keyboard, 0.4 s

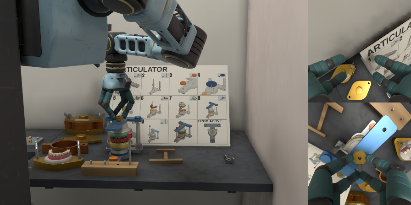R -122 261 1177, -3 100 4, -86 0 -51, 20, tips 19 -18 130, 19 19 130, -19 6 126, -19 -6 126. L -171 129 1408, 31 79 53, 78 11 -62, 49, tips 18 33 116, 19 -33 116, -19 -32 116, -19 32 116. Base. Camera 398, 0 19 98, 100 1 0

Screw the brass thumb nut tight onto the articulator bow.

R> d14 f1 s1 e47 x15
